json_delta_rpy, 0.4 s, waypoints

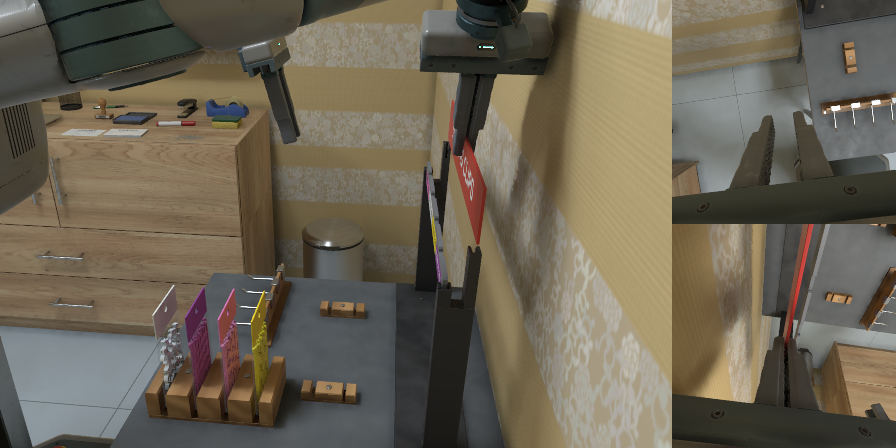R 769 -17 335, -1 43 -90, -100 -1 0, 2. L 498 254 259, 25 0 -97, 0 -100 0, 24. Base. Camera 683 -709 540, -10 90 -42, 99 11 1

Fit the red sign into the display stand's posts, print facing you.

{"right": {"position": {"x": 0.0, "y": -0.2, "z": -2.4}, "rotation": {"roll": 0.1, "pitch": 0.0, "yaw": 0.1}, "grip": 0.00}, "left": {"position": {"x": -0.1, "y": -0.2, "z": 0.1}}}
